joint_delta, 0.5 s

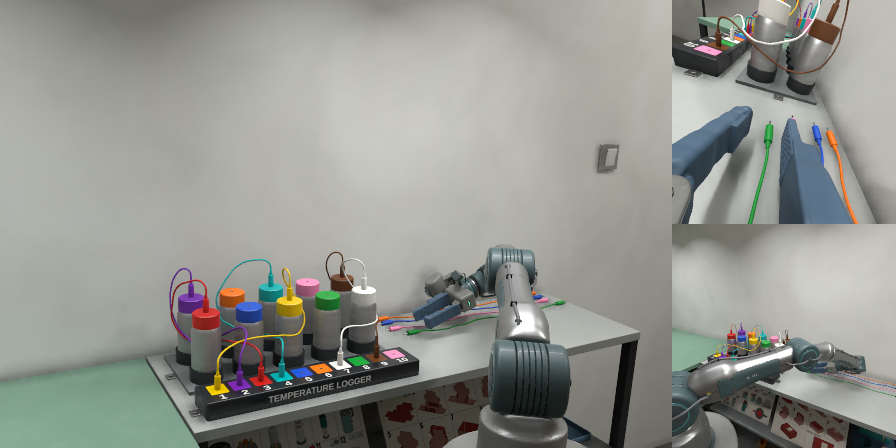R joints 51 74 40 57 106 52, 595 -376 47, 33 87 -37, 94 -34 5, 40. Torso joints 18. Base. Camera -544 979 691, 72 -66 -22, -67 -74 3

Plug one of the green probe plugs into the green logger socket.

R500503505503493498500 B500500500
